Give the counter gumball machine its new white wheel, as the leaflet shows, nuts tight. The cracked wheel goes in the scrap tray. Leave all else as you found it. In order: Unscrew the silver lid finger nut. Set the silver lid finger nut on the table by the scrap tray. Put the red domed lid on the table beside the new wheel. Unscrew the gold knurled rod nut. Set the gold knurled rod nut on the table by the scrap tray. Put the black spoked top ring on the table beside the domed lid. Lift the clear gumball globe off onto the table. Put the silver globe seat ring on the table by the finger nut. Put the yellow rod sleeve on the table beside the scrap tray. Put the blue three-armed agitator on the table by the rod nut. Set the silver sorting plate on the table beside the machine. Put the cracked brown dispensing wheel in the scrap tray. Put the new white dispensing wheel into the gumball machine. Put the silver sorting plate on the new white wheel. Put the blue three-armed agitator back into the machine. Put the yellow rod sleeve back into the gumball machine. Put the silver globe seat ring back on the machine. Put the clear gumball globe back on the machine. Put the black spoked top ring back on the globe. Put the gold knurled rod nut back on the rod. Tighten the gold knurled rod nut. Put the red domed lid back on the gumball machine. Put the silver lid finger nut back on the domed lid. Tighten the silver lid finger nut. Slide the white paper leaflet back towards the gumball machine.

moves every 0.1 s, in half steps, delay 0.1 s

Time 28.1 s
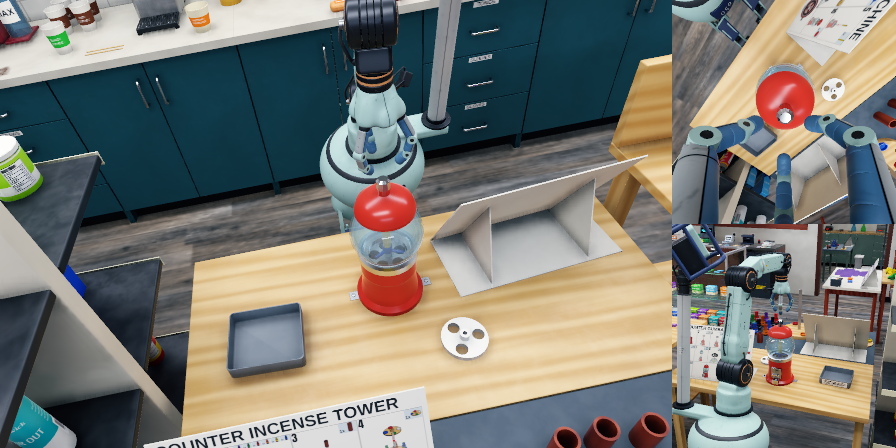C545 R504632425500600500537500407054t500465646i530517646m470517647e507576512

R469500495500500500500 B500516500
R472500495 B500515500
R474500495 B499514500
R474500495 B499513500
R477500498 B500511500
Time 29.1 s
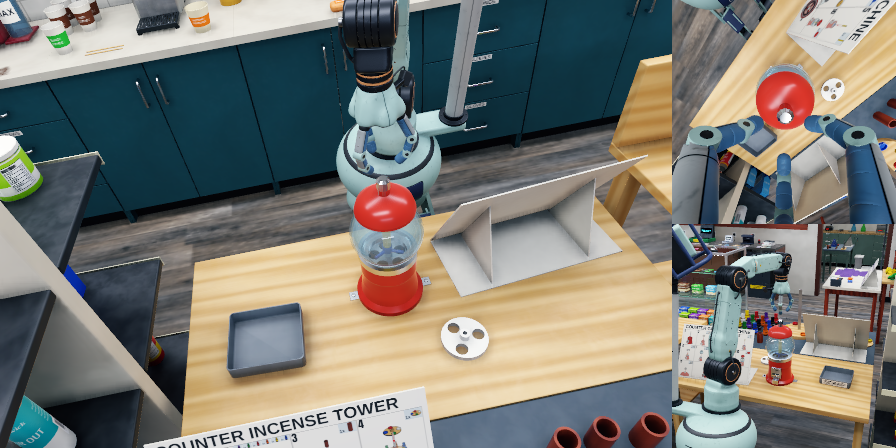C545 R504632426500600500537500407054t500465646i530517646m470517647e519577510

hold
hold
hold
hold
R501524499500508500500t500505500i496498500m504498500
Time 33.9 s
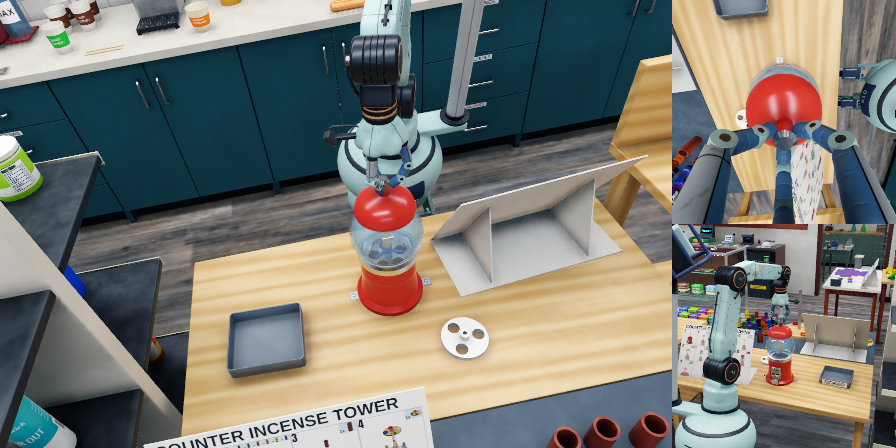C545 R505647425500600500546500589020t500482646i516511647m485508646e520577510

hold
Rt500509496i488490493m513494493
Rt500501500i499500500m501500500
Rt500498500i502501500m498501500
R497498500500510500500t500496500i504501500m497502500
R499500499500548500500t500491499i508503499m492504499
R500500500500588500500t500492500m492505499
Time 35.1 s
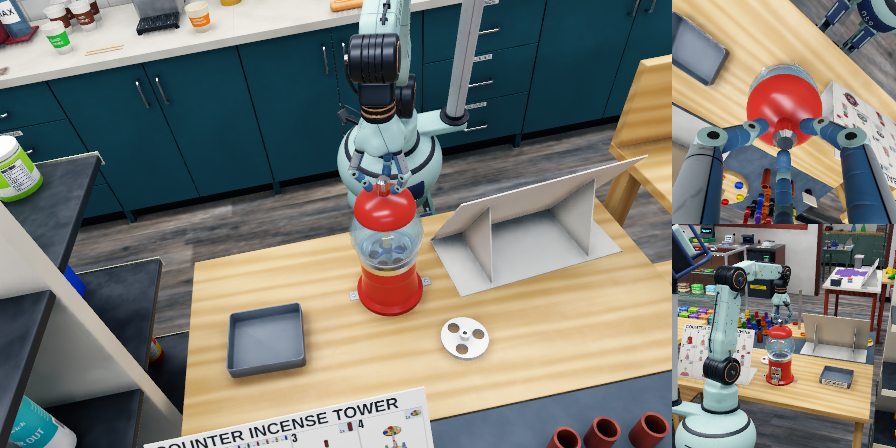C545 R504647425500600500600500505041t500472646i524515647m475514646e520577510

R500500500500610500500
R500500500500608500500
R500500500500608500500
R500500500501610501500
R500500500500610503500
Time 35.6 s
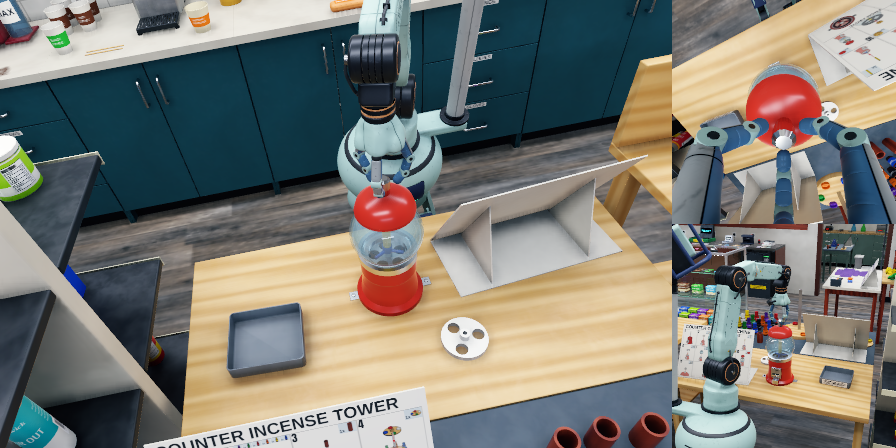C545 R504647425500600500565500424041t500472646i524514647m475514646e520577510

R500500500499608501500
R500500500500608500500
R500500500500608500500
R500500500500610500500
R500500500500610500500
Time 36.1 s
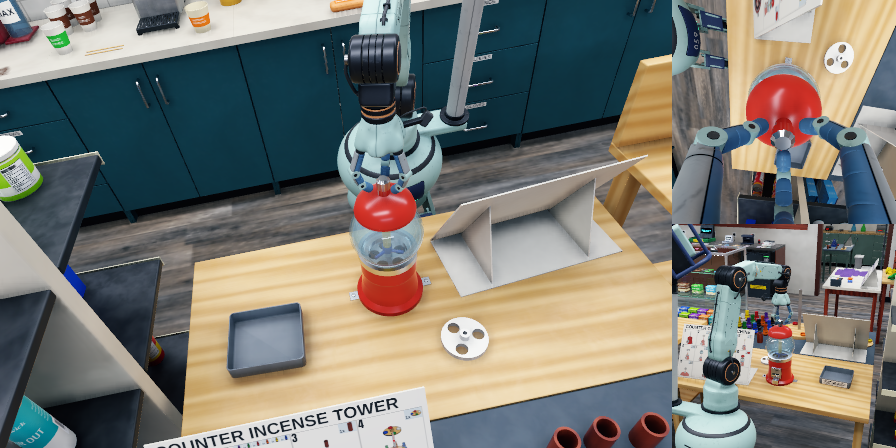C545 R504647425500600500460500408041t500472646i524514647m475514646e520577510

R500500500501610501500
R500500500500608503500
R500500500499610501500
R500500500499610501500
R500500500500610500500
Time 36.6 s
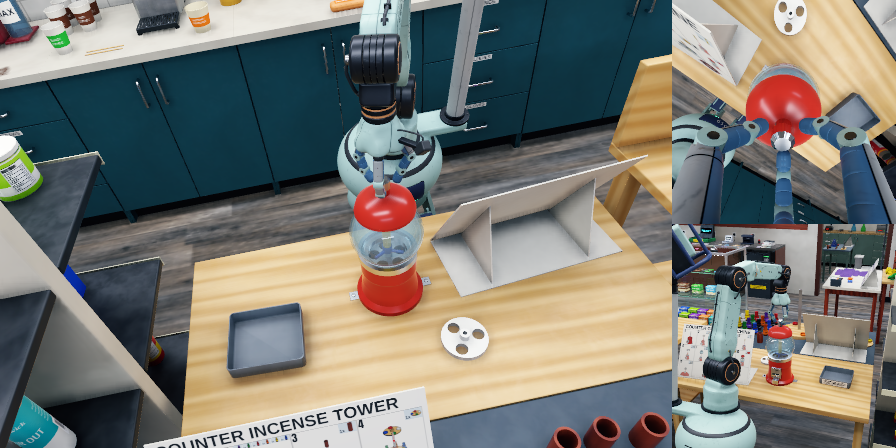C545 R504647425500600500403500476041t500472646i524514647m475514646e520577510

R500500500500610500500
R500500500501608501500
R500500500501608501500
R500500500499608501500
R500500500499610501500
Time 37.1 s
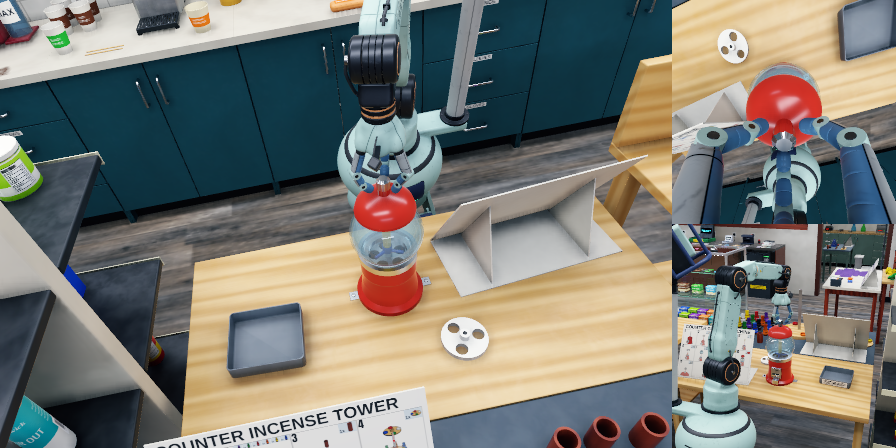C545 R504647425500600500437500578041t500472646i524514647m475514646e520577510

R501500501501600501500
R500500500501564501500
hold
hold
hold
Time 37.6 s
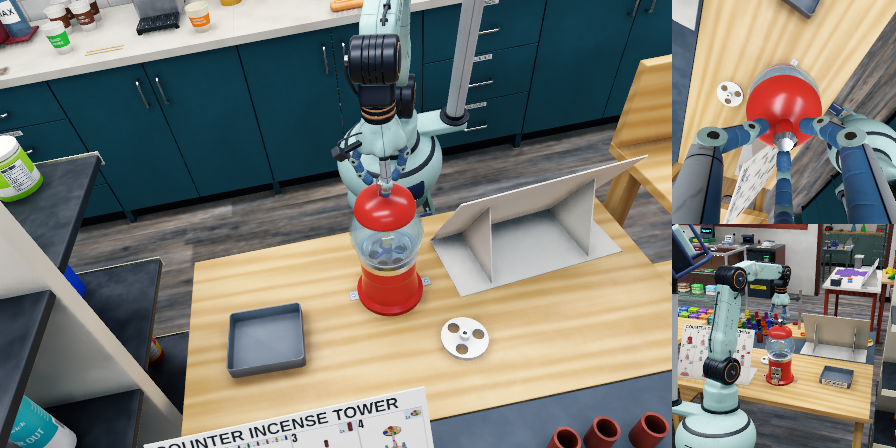C545 R504647425500600500491500600041t500472646i524514647m475514646e520577510

Rt500504500i496497500m504498500
hold
R500500500500498500500t500504500i496498500m504498500
Rt500504500i495498500m504498500
R500500500500498500500t500504500i495498500m504498500
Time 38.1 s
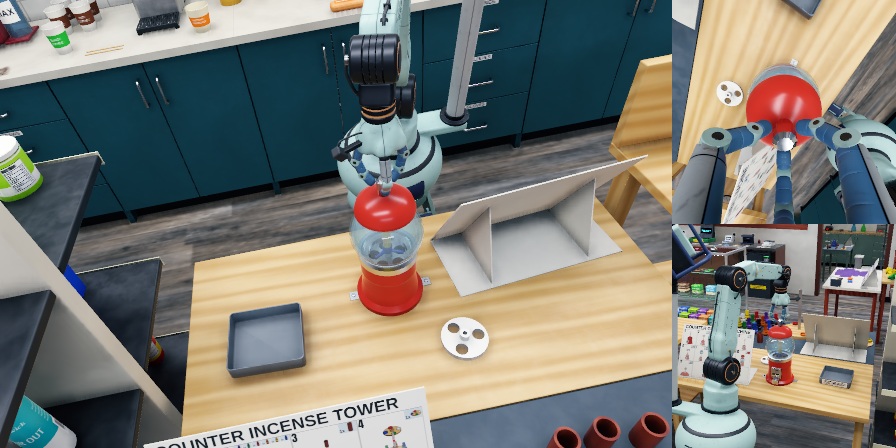C545 R504647425500600500490500599030t500477646i520511647m480511646e520577510

Rt500504500i495497500m504498500
R500500500500498500500t500504500i495497500m504498500
Rt500504500i500500499m500501500
R500500500500498500500t500503499i494497497m505497498
R500502500500490500500t500509495i485491491m514492492
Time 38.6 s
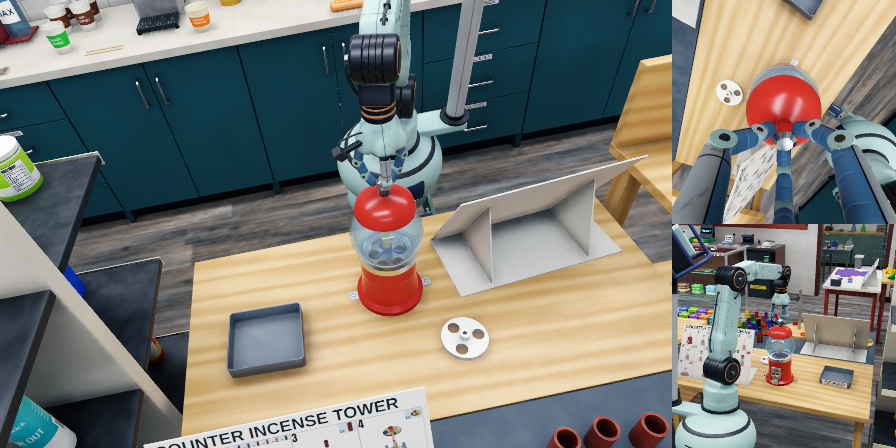C545 R504647425500600500488500599024t500481647i517510647m482510647e520577510

R500500500499454499500t500516492i477486486m522487487
R500500500499414499500t500515492i479487487m521489488
R500498500500394500500t500512494i482489490m518491490
R501498499500390500500t500514493i480489489m521490489
R500498500501392499500t500516492i478488487m523489487
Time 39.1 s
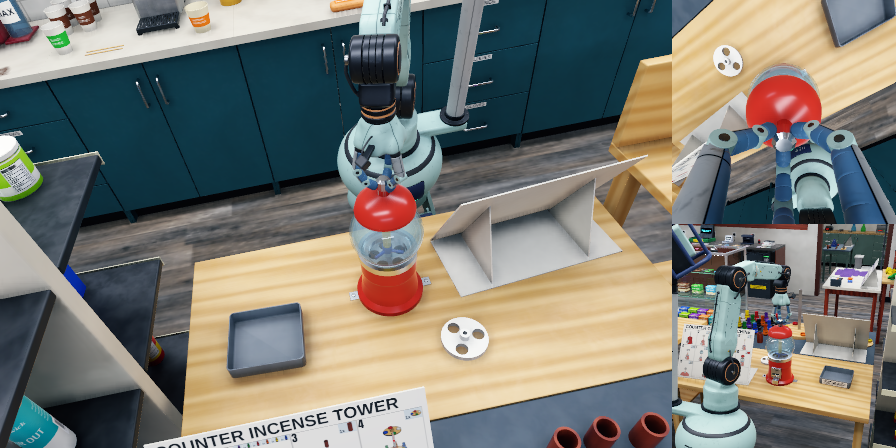C545 R504647425500600500424500565021t500482646i515509646m483509646e520577510

R500498500501392499500t500517491i477487485m524488485
R500498500500392497500
R500498500499392499500
R500498500499390499500
R500498500500390500500
